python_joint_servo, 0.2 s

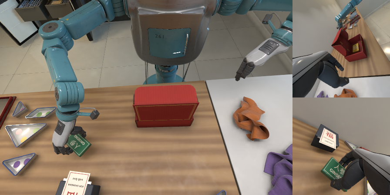R joints 101 44 -91 80 54 -74 72, 683 -329 84, 0 0 -100, 86 -51 0, 52, tips 15 11 125, 21 78 125, 4 79 126. L joints 82 88 -51 132 105 -61 -6, 419 270 193, 6 -7 -100, -64 76 -9, 14, tips 15 -27 125, 15 -67 126, 7 -43 74. Torso joints 187. Base. Camera 808 -10 633, -52 -11 -84, -10 99 -7
right.servo_j([1.771, 0.764, -1.585, 1.388, 0.938, -1.287, 1.265])
right.gripper.move(0.052)
right.move_thumb(0.015, 0.011, 0.125)
right.move_index(0.021, 0.078, 0.125)
right.move_middle(0.004, 0.079, 0.126)
left.servo_j([1.426, 1.544, -0.883, 2.303, 1.840, -1.069, -0.107])
left.gripper.move(0.014)
left.move_thumb(0.015, -0.027, 0.125)
left.move_index(0.015, -0.067, 0.126)
left.move_middle(0.007, -0.043, 0.074)
torso.move(0.187)
base.move(0.000, 0.000, 0.000)

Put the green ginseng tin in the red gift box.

right.servo_j([1.801, 0.764, -1.571, 1.387, 0.961, -1.320, 1.239])
right.gripper.move(0.037)
right.move_thumb(0.017, 0.038, 0.120)
right.move_index(0.020, 0.060, 0.122)
right.move_middle(0.004, 0.069, 0.124)
left.servo_j([1.426, 1.543, -0.884, 2.302, 1.838, -1.068, -0.107])
left.move_thumb(0.015, -0.027, 0.124)
left.move_middle(0.007, -0.043, 0.075)
